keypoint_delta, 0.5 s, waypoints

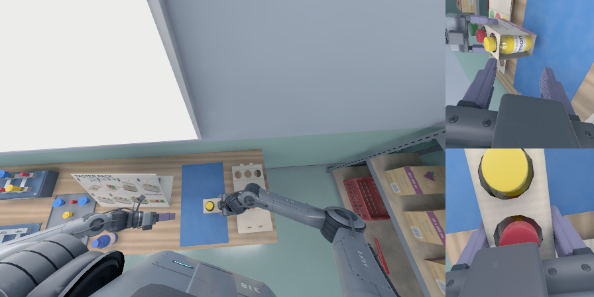R -9 857 5, -34 94 -2, -7 0 100, 74. L -252 779 -45, 81 58 5, -58 81 -1, 60. Base. Head 15 69. Camera 970, 0 93 36, 100 0 0

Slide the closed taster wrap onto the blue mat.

R462500501499500509501500489 L471488495485510501494517501 B500500500 E500500
